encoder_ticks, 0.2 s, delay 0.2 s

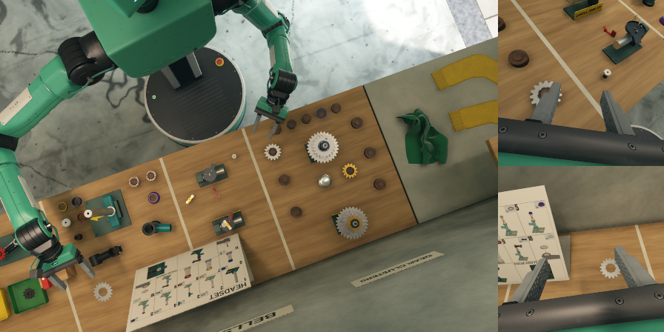R joints 11 73 6 102 -117 57 17, 629 -606 289, 80 -6 -59, -7 -100 0, 86. L joints 3 24 -7 134 -129 81 -19, 476 147 130, 47 -62 -63, -79 -61 0, 54. Torso joints 665. Base. Camera 663 -11 1457, -8 4 -100, 48 88 0
2170,2883,2113,3207,713,2697,2236,86,2081,2320,1967,3571,582,2972,1832,54,665,0,0,2048

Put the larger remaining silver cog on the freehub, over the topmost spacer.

2174,2884,2109,3211,709,2700,2241,86,2079,2322,1971,3570,587,2970,1829,54,665,-3,-57,2048
